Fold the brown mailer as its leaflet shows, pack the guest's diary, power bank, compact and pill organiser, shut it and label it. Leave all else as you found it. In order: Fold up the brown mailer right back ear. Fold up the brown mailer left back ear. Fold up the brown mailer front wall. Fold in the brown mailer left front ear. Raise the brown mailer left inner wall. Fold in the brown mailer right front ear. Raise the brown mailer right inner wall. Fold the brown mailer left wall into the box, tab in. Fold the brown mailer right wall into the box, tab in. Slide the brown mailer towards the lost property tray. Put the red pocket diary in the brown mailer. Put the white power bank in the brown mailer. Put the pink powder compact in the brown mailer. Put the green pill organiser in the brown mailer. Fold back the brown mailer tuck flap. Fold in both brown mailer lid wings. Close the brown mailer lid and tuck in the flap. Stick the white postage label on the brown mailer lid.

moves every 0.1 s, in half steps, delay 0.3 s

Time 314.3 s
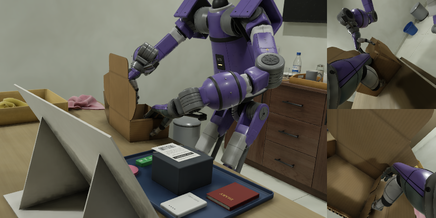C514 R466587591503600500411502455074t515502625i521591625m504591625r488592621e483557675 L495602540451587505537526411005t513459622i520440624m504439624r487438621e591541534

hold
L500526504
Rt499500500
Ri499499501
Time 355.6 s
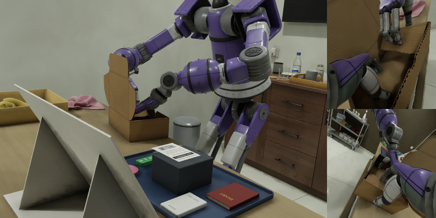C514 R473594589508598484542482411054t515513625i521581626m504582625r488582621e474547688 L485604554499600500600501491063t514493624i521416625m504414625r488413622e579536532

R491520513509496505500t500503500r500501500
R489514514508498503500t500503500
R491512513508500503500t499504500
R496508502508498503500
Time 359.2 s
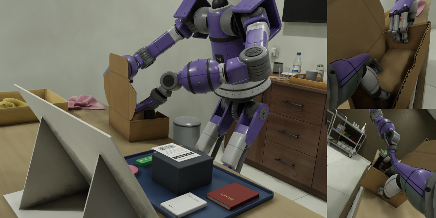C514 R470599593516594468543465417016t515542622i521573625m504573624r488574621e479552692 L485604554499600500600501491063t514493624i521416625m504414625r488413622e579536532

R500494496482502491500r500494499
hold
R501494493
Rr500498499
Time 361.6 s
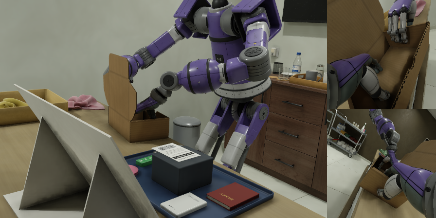C514 R470599592515595471544468416019t515538623i521571624m504572624r488573621e478551691 L485604554499600500600501491065t514493624i521414625m504414625r488413622e579536532

R503514492524500513500t501507498i500496500m500496500
R502510495514500507500t501508498m500498500
R502506495
Rt501509497i500498499m500499499
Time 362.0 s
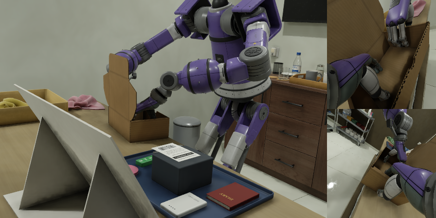C514 R471602591503600494546493411016t514537623i521568624m504568624r488569621e474546684 L485604554499600500600501491065t514493624i521414625m504414625r488413622e579536532

Rt501504499i500498500m500500501r500499501
R501506497t503518493i500490497m500496499r500496501
Rt505531484i500481494m501491498
Rt506536479i499479492m501490496r500493498
R503506496t505535480m501490497r500492497
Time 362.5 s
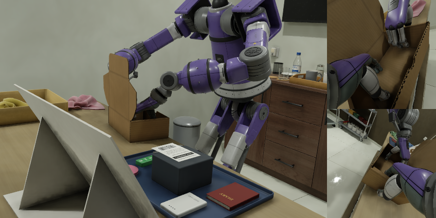C514 R471603591500600500546500411015t515537623i521567624m504567624r488567621e473545682 L485604554499600500600501491065t514493624i521414625m504413625r488413622e579536532

R504502494t505531482i499483494
R502502495t505531482
R503502496499500498500r501496499
R501504497496500497500i500483493
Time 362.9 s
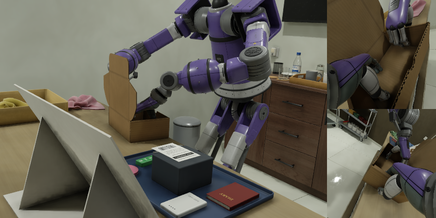C514 R470603592500600500546500411003t515543621i520561623m505561623r488562621e473545682 L485604554499600500600501491065t513494624i521414625m504414625r488413622e579536532

R500502500489500494500
R499502503482500491500
R499502503479500488500
R499500503480500490500m500492496r500495498
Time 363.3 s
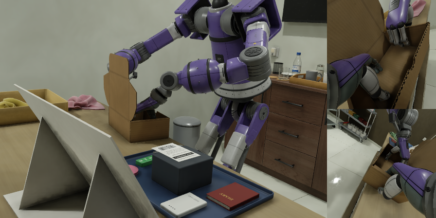C514 R470603592501600498546498411003t515543621i521561624m505561623r488562621e473545683 L485604554499600500600501491065t513494624i521414625m504414625r488413622e579536532

R500500500486500493500
Rt504529483i499481492r500494498
hold
hold
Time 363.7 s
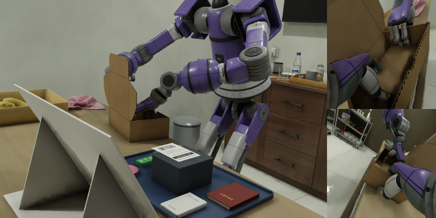C514 R470603592508598484545482413003t516544621i521561624m505562624r488562622e475548687 L485604554499600500600501491065t513494624i521414625m504414625r488413622e579536532

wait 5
Rt504528484r501493498
hold
hold
R501502497509500505500m500491495r500495498
R502504495518500509500
R502508495523500511500
R503510496526502512500
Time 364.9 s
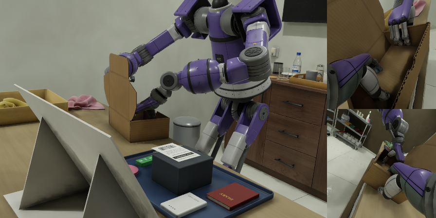C514 R470603592509598483545481413003t516544621i523561624m505562624r488562622e476549688 L485604554499600500600501491065t513494624i521414625m504414625r488413622e579536532

R503512496526500514500
R503514496526500514500
R503516496525500511500m500492497r501495498
R501518497521502508500e493488470
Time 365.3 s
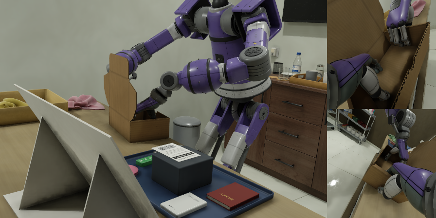C514 R470603592501600497546497411003t516543621i523561624m505562623r488562621e473546684 L485604554499600500600501491065t513494624i521414625m504414625r488413622e579536532

R500518500514500507500
R499516503508500503500
hold
hold
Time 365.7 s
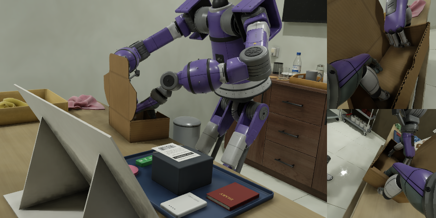C514 R470603591493599512545514412004t516542622i523560623m504560622r488560621e472543677 L485604554499600500600501491065t513494624i521414625m504414625r488413622e579536532

hold
hold
hold
Rt503531482i497484493m500494497r500497499
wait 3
